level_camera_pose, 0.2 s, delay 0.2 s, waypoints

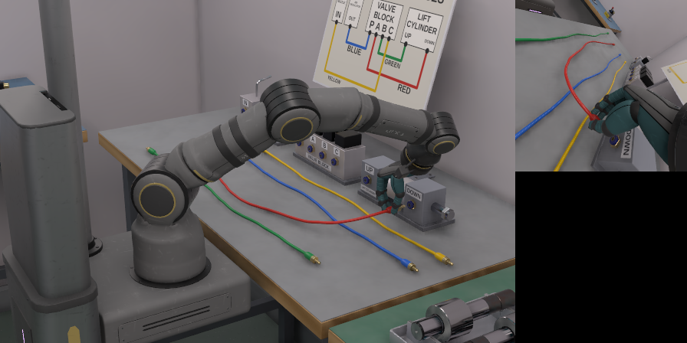R 262 702 1509, 0 100 0, -54 0 84, 7, tips 13 28 105, 21 47 105, 6 48 106. Base. Camera 1617, 0 38 92, 100 1 0
R566676627500600500446500584007t500500500i500500500m500500500 B500500500

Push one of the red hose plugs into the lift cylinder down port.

R568676629501600500447500585000t502526489i497489495m498488494
